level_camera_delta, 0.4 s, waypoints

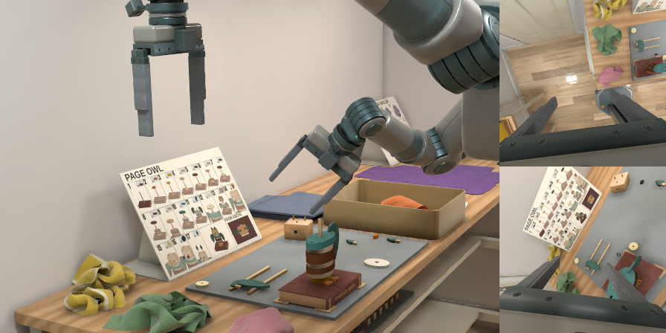R 93 434 1782, -59 72 38, 75 65 -7, 111. L -137 197 1328, 0 100 0, 55 0 83, 128. Base. Camera 680, -1 20 98, 100 3 0

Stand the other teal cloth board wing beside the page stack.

R430580500467500450500 L500500501 B500500500
